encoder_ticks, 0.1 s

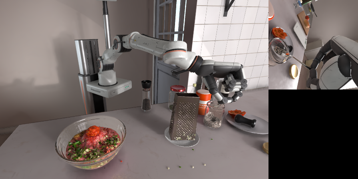R joints 19 57 42 -108 -51 83, 966 -167 166, 59 -16 -79, 58 77 28, 0, tips 25 56 154, 27 77 158, 9 64 90, -14 61 80, -32 59 73. Torso joints 524. Camera 964 -768 408, -58 73 -35, 79 61 -3
2268,2694,2528,821,1472,2987,0,25,56,154,27,77,158,9,64,90,-14,61,80,-32,59,73,524

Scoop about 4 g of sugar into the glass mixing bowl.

2267,2667,2590,908,1474,2809,0,25,64,150,28,67,152,9,64,90,-14,62,79,-31,59,73,524
